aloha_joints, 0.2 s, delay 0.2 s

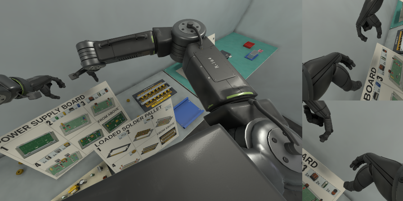R joints 99 14 -97 94 54 -64 72, 573 79 1162, 16 6 -98, 93 33 17, 41, tips 12 12 104, 19 66 105, 6 66 106, -9 34 56, -18 33 50. L joints 120 66 -122 120 66 -42 47, 533 224 1162, 17 -7 -98, -92 34 -18, 42, tips 12 -12 104, 20 -67 106, 5 -67 105, -8 -34 55, -18 -33 50. Torso joints 841. Base. Camera 121 -28 1499, 52 -23 -83, -40 -92 0
[2.103, 1.148, -2.133, 2.088, 1.149, -0.735, 0.815, 0.52, 0.012, -0.012, 0.104, 0.020, -0.067, 0.106, 0.005, -0.067, 0.105, -0.008, -0.034, 0.055, -0.018, -0.033, 0.050, 1.729, 0.243, -1.699, 1.643, 0.938, -1.117, 1.264, 0.51, 0.012, 0.012, 0.104, 0.019, 0.066, 0.105, 0.006, 0.066, 0.106, -0.009, 0.034, 0.056, -0.018, 0.033, 0.050, 0.841, 0.000, 0.000, 0.000]

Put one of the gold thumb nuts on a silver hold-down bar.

[2.104, 1.150, -2.133, 2.089, 1.150, -0.735, 0.814, 0.52, 0.013, -0.012, 0.104, 0.020, -0.067, 0.106, 0.005, -0.067, 0.105, -0.008, -0.034, 0.056, -0.018, -0.033, 0.050, 1.730, 0.243, -1.699, 1.644, 0.938, -1.117, 1.265, 0.51, 0.012, 0.012, 0.105, 0.019, 0.066, 0.105, 0.006, 0.066, 0.106, -0.009, 0.034, 0.056, -0.017, 0.033, 0.049, 0.841, -0.018, 0.110, 0.089]
